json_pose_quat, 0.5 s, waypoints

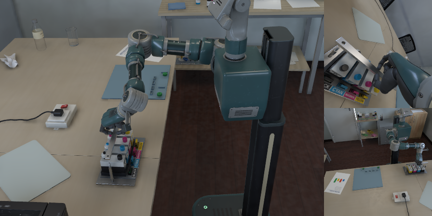R 510 39 884, -4 -29 -96, 99 -13 0, 6, tips 18 32 107, 20 60 108, 6 45 62, -10 43 56, -22 42 51. Base. Camera 311 1151 1768, 1 -82 -57, -100 3 -5
{"arm": {"position": [0.510, 0.039, 0.884], "rotation": [0.099, 0.744, 0.651, -0.111], "gripper": 0.006, "thumb": [0.018, 0.032, 0.107], "index": [0.020, 0.060, 0.108], "middle": [0.006, 0.045, 0.062], "ring": [-0.010, 0.043, 0.056], "little": [-0.022, 0.042, 0.051]}, "base": [0.000, 0.000, 0.000]}

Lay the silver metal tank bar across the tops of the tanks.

{"arm": {"position": [0.509, 0.039, 0.873], "rotation": [0.099, 0.744, 0.652, -0.108], "gripper": 0.000, "thumb": [0.018, 0.038, 0.103], "index": [0.020, 0.051, 0.103], "middle": [0.006, 0.045, 0.063], "ring": [-0.010, 0.043, 0.055], "little": [-0.021, 0.041, 0.051]}}
